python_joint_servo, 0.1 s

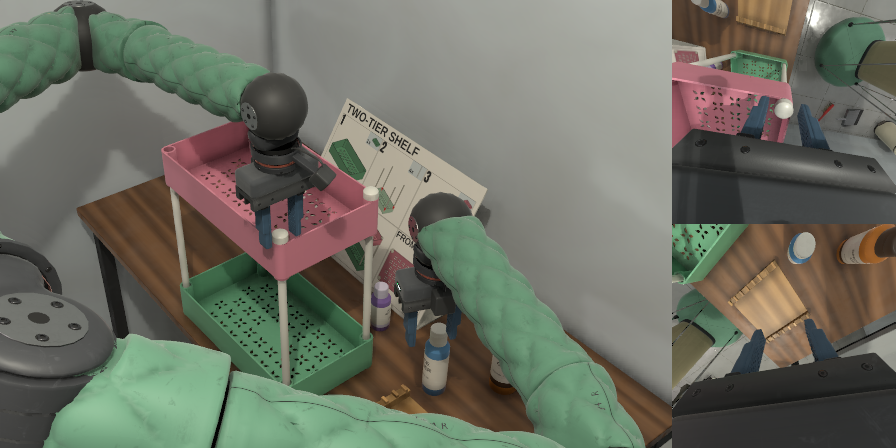R joints 67 40 -83 110 70 -88 3, 699 -110 947, 0 0 -100, 91 -42 0, 55. L joints 75 40 -79 131 81 -98 -3, 551 67 1106, 0 0 -100, -100 4 0, 40. Torso joints 811. Base. Camera -27 -769 1879, 51 62 -60, 78 -63 0
right.servo_j([1.161, 0.698, -1.447, 1.912, 1.216, -1.535, 0.061])
right.gripper.move(0.055)
left.servo_j([1.309, 0.696, -1.384, 2.283, 1.417, -1.712, -0.050])
left.gripper.move(0.040)
torso.move(0.811)
base.move(0.000, 0.000, 0.000)

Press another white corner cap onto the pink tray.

left.servo_j([1.323, 0.702, -1.370, 2.284, 1.442, -1.722, -0.046])
left.gripper.move(0.036)
